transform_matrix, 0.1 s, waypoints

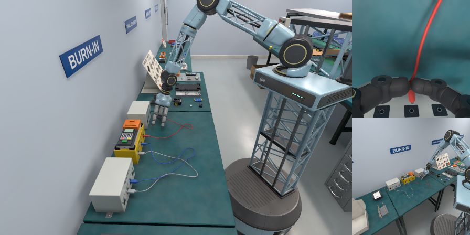R 625 -440 37, 28 -4 -96, 44 89 9, 0, tips 0 -14 158, 30 111 168, 0 9 161, -30 112 168. Base. Camera 990 620 756, -35 -76 -55, -90 43 -2
matrix: -0.855 0.440 0.276 0.625 0.446 0.894 -0.044 -0.440 -0.266 0.085 -0.960 0.037; gripper: 0.000; thumb: 0.000 -0.014 0.158; index: 0.030 0.111 0.168; middle: 0.000 0.009 0.161; ring: -0.030 0.112 0.168
base: 0.000 0.000 0.000

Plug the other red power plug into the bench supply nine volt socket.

matrix: -0.856 0.441 0.270 0.627 0.447 0.894 -0.043 -0.442 -0.260 0.084 -0.962 0.037; thumb: 0.000 -0.012 0.157; index: 0.030 0.110 0.169; middle: 0.000 0.005 0.159; ring: -0.030 0.116 0.165
base: 0.000 0.000 -0.001
